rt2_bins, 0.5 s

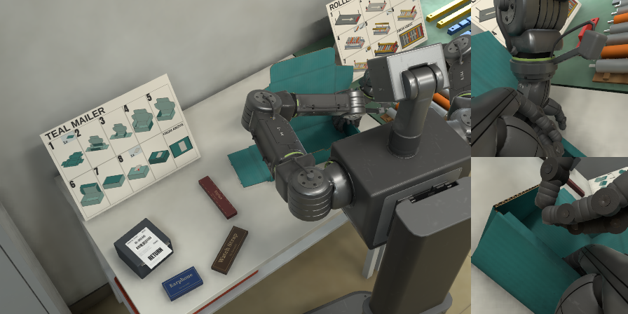R 502 -179 26, -1 0 -100, 4 100 0, 27, tips 13 19 105, 18 58 106, 4 59 105, -11 59 102, -23 61 91. L 441 -168 107, -10 -13 -99, -91 41 4, 0, tips 14 -35 102, 17 -47 104, 4 -49 104, -11 -51 102, -24 -53 92. Base. Camera -549 598 1391, 61 -22 -76, -39 -92 -5

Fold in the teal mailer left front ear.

0 127 128 129 128 128 128 171 128 128 128 128 128 128 128 128 128 128 128 128 128 128 128 127 135 133 128 128 128 227 128 131 129 128 126 128 128 128 128 128 128 128 128 128 128 128 128 128
